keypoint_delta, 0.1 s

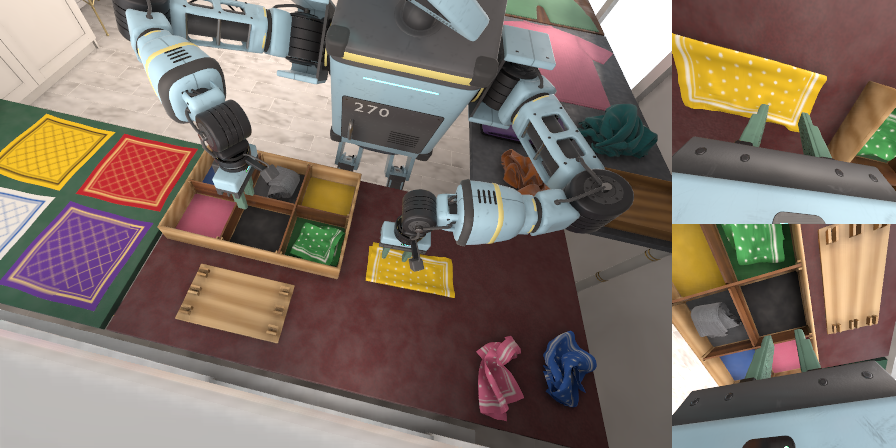R -160 589 411, 1 100 -1, -23 -1 -97, 30. L 217 713 335, 1 100 -1, -99 1 16, 43. Base. Camera 793, 7 86 51, 100 -9 0

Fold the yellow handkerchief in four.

R500500500 L474516504505500499497500500 B500500500
